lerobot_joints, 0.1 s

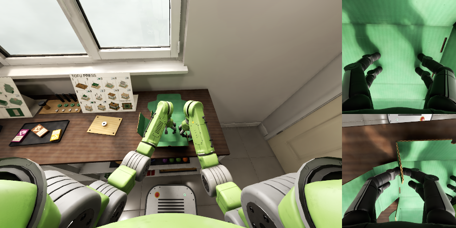R joints -13 -14 51 75 121 147 43, 450 -109 74, -1 0 -100, -2 100 0, 0, tips 19 -2 144, 18 11 141, -18 30 147, -18 -30 147. L joints -21 4 37 59 137 124 70, 505 31 17, 1 0 -100, -2 100 0, 80, tips 19 48 147, 18 -48 146, -18 -48 147, -18 48 147. Torso joints 734. Base. Head 0 54. Camera 100 -1 772, 59 0 -81, 0 -100 0
{"right_j1.pos": -13.4, "right_j2.pos": -14.3, "right_j3.pos": 51.5, "right_j4.pos": 74.6, "right_j5.pos": 120.6, "right_j6.pos": 147.1, "right_j7.pos": 43.0, "right_grip.pos": 0, "right_thumb_x.pos": 19.1, "right_thumb_y.pos": -2.3, "right_thumb_z.pos": 144.4, "right_index_x.pos": 18.4, "right_index_y.pos": 11.4, "right_index_z.pos": 141.1, "right_middle_x.pos": -18.4, "right_middle_y.pos": 29.7, "right_middle_z.pos": 146.6, "right_ring_x.pos": -18.4, "right_ring_y.pos": -29.7, "right_ring_z.pos": 146.7, "left_j1.pos": -21.3, "left_j2.pos": 3.8, "left_j3.pos": 37.3, "left_j4.pos": 58.9, "left_j5.pos": 136.9, "left_j6.pos": 123.5, "left_j7.pos": 69.7, "left_grip.pos": 63, "left_thumb_x.pos": 18.5, "left_thumb_y.pos": 47.8, "left_thumb_z.pos": 146.5, "left_index_x.pos": 18.4, "left_index_y.pos": -48.2, "left_index_z.pos": 146.3, "left_middle_x.pos": -18.4, "left_middle_y.pos": -48.0, "left_middle_z.pos": 146.8, "left_ring_x.pos": -18.4, "left_ring_y.pos": 48.0, "left_ring_z.pos": 146.8, "t1.pos": 734.3, "forward.pos": 0.0, "left.pos": 0.0, "turn_left.pos": 0.0, "pan.pos": -0.1, "tilt.pos": 54.0}

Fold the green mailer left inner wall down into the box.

{"right_j1.pos": -12.6, "right_j2.pos": -8.0, "right_j3.pos": 47.0, "right_j4.pos": 71.5, "right_j5.pos": 123.4, "right_j6.pos": 143.8, "right_j7.pos": 45.0, "right_grip.pos": 0, "right_thumb_x.pos": 18.4, "right_thumb_y.pos": 12.1, "right_thumb_z.pos": 136.6, "right_index_x.pos": 18.4, "right_index_y.pos": -5.5, "right_index_z.pos": 131.9, "right_middle_x.pos": -18.4, "right_middle_y.pos": 29.4, "right_middle_z.pos": 146.5, "right_ring_x.pos": -18.4, "right_ring_y.pos": -29.3, "right_ring_z.pos": 146.7, "left_j1.pos": -21.1, "left_j2.pos": 4.5, "left_j3.pos": 35.6, "left_j4.pos": 57.9, "left_j5.pos": 138.3, "left_j6.pos": 121.7, "left_j7.pos": 70.1, "left_grip.pos": 64, "left_thumb_x.pos": 18.5, "left_thumb_y.pos": 48.1, "left_thumb_z.pos": 146.5, "left_index_x.pos": 18.4, "left_index_y.pos": -48.1, "left_index_z.pos": 147.3, "left_middle_x.pos": -18.4, "left_middle_y.pos": -47.1, "left_middle_z.pos": 147.2, "left_ring_x.pos": -18.4, "left_ring_y.pos": 40.3, "left_ring_z.pos": 148.3, "t1.pos": 733.3, "forward.pos": 0.0, "left.pos": 0.0, "turn_left.pos": 0.0, "pan.pos": -0.1, "tilt.pos": 54.0}
